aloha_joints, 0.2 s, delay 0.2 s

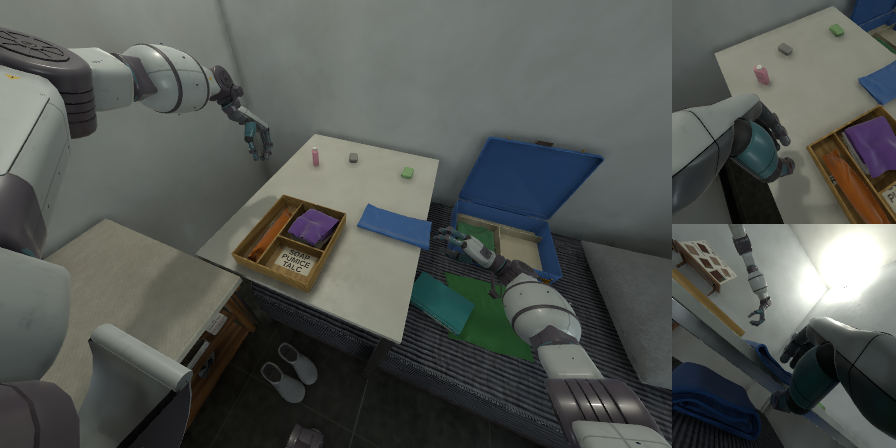R joints 56 23 -32 40 142 -78 -122, 797 -155 -5, 33 81 -48, 1 51 86, 54, tips 21 21 153, 30 95 154, 6 95 154. L joints 122 54 -130 51 -43 66 163, 771 580 221, -45 -26 -85, -89 17 42, 22, tips 21 -37 153, 30 -79 155, 6 -80 154. Torso joints 503. Base. Head 22 49. Camera 173 30 689, 61 25 -75, 37 -93 0
[2.129, 0.936, -2.262, 0.897, -0.756, 1.154, 2.846, 0.19, 0.021, -0.037, 0.153, 0.030, -0.079, 0.155, 0.006, -0.080, 0.154, 0.982, 0.403, -0.560, 0.693, 2.475, -1.355, -2.138, 0.45, 0.021, 0.021, 0.153, 0.030, 0.095, 0.154, 0.006, 0.095, 0.154, 0.503, 0.000, 0.000, 0.000, 0.383, 0.849]

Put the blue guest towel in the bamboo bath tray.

[2.128, 0.936, -2.262, 0.895, -0.755, 1.155, 2.844, 0.19, 0.021, -0.036, 0.153, 0.030, -0.079, 0.154, 0.005, -0.080, 0.154, 0.980, 0.396, -0.559, 0.712, 2.468, -1.336, -2.129, 0.39, 0.021, 0.026, 0.153, 0.030, 0.091, 0.154, 0.006, 0.090, 0.154, 0.503, 0.000, 0.000, 0.000, 0.384, 0.848]
